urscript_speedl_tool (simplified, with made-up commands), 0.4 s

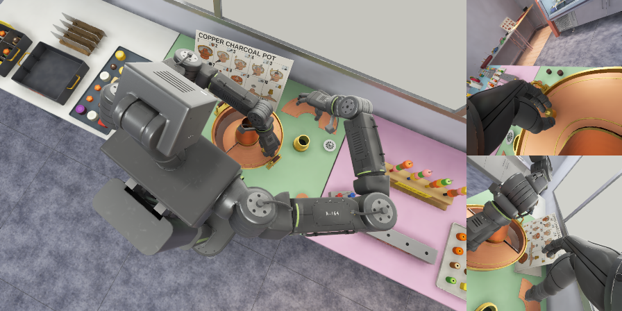R 260 896 408, -6 100 6, -70 -9 71, 70, tips 13 -2 105, 20 80 106, 5 81 105, -8 34 55, -18 33 50. L 121 1051 311, -5 99 9, -53 -10 84, 16, tips 13 -24 105, 21 -53 106, 5 -53 105, -9 -36 47, -18 -35 43. Base. Camera 1228, 0 96 26, 100 0 0

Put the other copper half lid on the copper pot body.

right: speedl(in_tool([0.000, 0.000, 0.000, 0.00, 0.00, 0.00]), a=5)
right: rq_move(31)
right: set_thumb([0.000, 0.000, 0.000])
right: set_index([0.000, 0.000, 0.000])
right: set_middle([0.000, 0.000, 0.000])
right: set_ring([0.000, 0.000, 0.000])
right: set_little([0.000, 0.000, 0.000])
left: speedl(in_tool([-0.006, 0.027, -0.141, 0.00, 0.00, 0.00]), a=5)
left: rq_move(189)
left: set_thumb([0.000, 0.002, 0.000])
left: set_index([-0.001, -0.006, 0.000])
left: set_middle([0.000, -0.005, 0.000])
left: set_ring([0.001, 0.001, 0.013])
left: set_little([-0.001, 0.004, 0.009])
set_base([0.000, 0.000, 0.000])
